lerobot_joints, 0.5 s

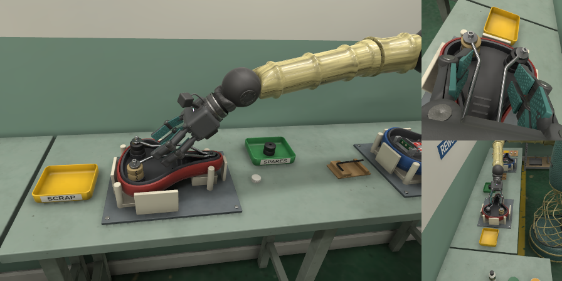R joints 91 17 80 106 80 31 13, 645 307 111, 9 76 -64, 99 -14 -1, 66. Torso joints 595. Camera 87 383 511, 78 -27 -56, -30 -95 5
{"j1.pos": 91.3, "j2.pos": 17.1, "j3.pos": 80.1, "j4.pos": 106.0, "j5.pos": 79.6, "j6.pos": 31.0, "j7.pos": 12.6, "grip.pos": 59, "t1.pos": 594.7}

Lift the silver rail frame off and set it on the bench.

{"j1.pos": 91.2, "j2.pos": 17.2, "j3.pos": 80.1, "j4.pos": 106.2, "j5.pos": 78.7, "j6.pos": 30.7, "j7.pos": 13.0, "grip.pos": 35, "t1.pos": 594.6}
